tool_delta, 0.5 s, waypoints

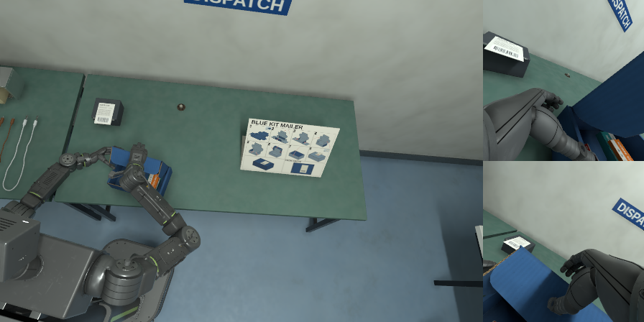R -301 1208 473, -18 93 31, 10 -30 95, 47, tips 13 11 104, 18 70 106, 4 71 105, -11 71 102, -23 69 93. L -418 1361 513, 91 34 -24, -20 -13 -97, 81, tips 23 13 102, 18 -89 104, 3 -90 105, -10 -90 102, -23 -87 86. Base. Camera 2227, 11 93 36, 99 -12 0

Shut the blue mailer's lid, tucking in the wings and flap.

R497464517501498503501t499495500i500497500m499496500r500497500l500502498 L497500502501499501494t475493499i500501501m500500500r500500500l500499500 B500500500
